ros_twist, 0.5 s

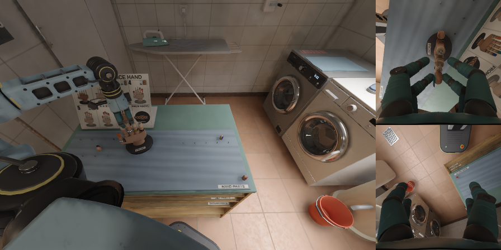R 333 -240 456, 0 0 -100, 0 100 0, 112, tips 19 -66 131, 19 66 131, -19 66 131, -19 -66 131. L 348 459 204, 0 0 -100, 57 82 0, 32, tips 19 24 131, 19 -24 131, -19 -15 130, -19 14 130. Base. Head 29 49. Camera 120 38 632, 58 31 -75, 48 -88 0

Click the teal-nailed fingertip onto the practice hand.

right_twist: {linear: {x: 0.000, y: 0.000, z: 0.000}, angular: {x: 0.00, y: 0.00, z: 0.00}}
right_gripper: {position: 0.112}
right_thumb: {thumb_x: 0.000, thumb_y: 0.000, thumb_z: 0.000}
right_index: {index_x: 0.000, index_y: 0.000, index_z: 0.000}
right_middle: {middle_x: 0.000, middle_y: 0.000, middle_z: 0.000}
right_ring: {ring_x: 0.000, ring_y: 0.000, ring_z: 0.000}
left_twist: {linear: {x: 0.001, y: 0.001, z: -0.006}, angular: {x: 0.00, y: 0.00, z: 0.01}}
left_gripper: {position: 0.032}
left_thumb: {thumb_x: 0.000, thumb_y: 0.000, thumb_z: 0.000}
left_index: {index_x: 0.000, index_y: 0.000, index_z: 0.000}
left_middle: {middle_x: 0.000, middle_y: 0.000, middle_z: 0.000}
left_ring: {ring_x: 0.000, ring_y: 0.000, ring_z: 0.000}
cmd_vel: {linear: {x: 0.000, y: 0.000}, angular: {z: 0.000}}
head: {pan: 0.00, tilt: 0.00}
